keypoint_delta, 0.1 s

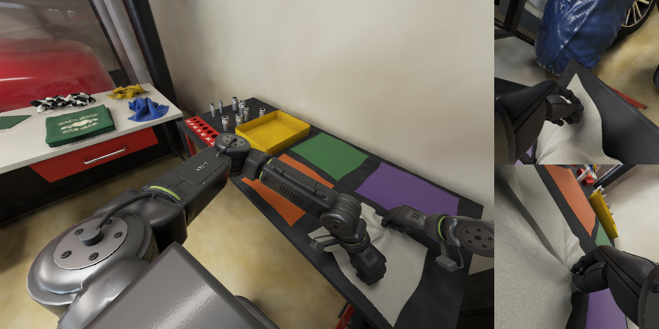R 445 495 236, 20 97 16, -56 -2 83, 0, tips 12 45 99, 19 50 106, 3 44 104, -10 42 102, -23 44 92. L 286 497 122, 22 97 14, -58 1 81, 0, tips 12 -56 98, 19 -50 104, 4 -36 102, -10 -43 102, -23 -44 92. Base. Head 36 44. Camera 510, 0 69 72, 100 0 0

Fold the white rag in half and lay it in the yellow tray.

R501504500500500498500500498t505520488i497477490m501493497r500500500l500500500 L500503500499500500499500500t506482487i498515494m501503499r500500500l500500500 B500500500
